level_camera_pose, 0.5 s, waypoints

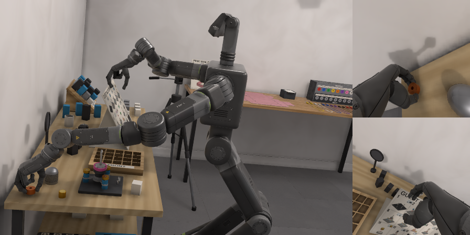R -227 378 1744, 0 100 0, -100 0 10, 45, tips 15 17 124, 24 77 125, 7 77 126, -10 40 66, -21 40 59. L -426 667 1199, 0 100 0, 95 0 32, 24, tips 15 -24 124, 23 -63 126, 7 -63 126, -9 -41 58, -21 -41 52. Base. Camera 690, 4 27 96, 99 -14 0
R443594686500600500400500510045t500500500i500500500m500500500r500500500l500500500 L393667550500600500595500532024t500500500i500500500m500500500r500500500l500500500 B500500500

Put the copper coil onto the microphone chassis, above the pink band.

R444594686500600500400500510045t499500500 L414650551500600500596500528009t501486497i499507498m499507498r499499498
